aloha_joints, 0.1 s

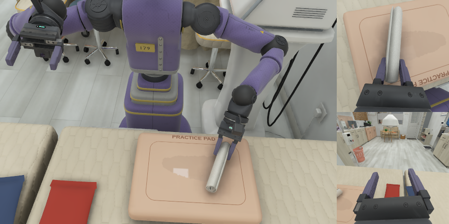R joints 75 71 -24 137 42 -69 -135, 442 -212 1002, 99 9 -7, 10 -98 14, 68. L joints 44 76 -45 119 -123 44 24, 433 230 688, 62 -25 -75, -37 -93 0, 28. Torso joints 135. Camera 839 58 1337, -65 1 -76, -4 100 4
[0.768, 1.331, -0.787, 2.071, -2.152, 0.763, 0.421, 0.41, 1.314, 1.238, -0.424, 2.389, 0.740, -1.207, -2.356, 1.00, 0.135]

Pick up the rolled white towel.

[0.763, 1.335, -0.792, 2.056, -2.146, 0.758, 0.406, 0.26, 1.318, 1.234, -0.425, 2.389, 0.740, -1.211, -2.358, 1.00, 0.134]
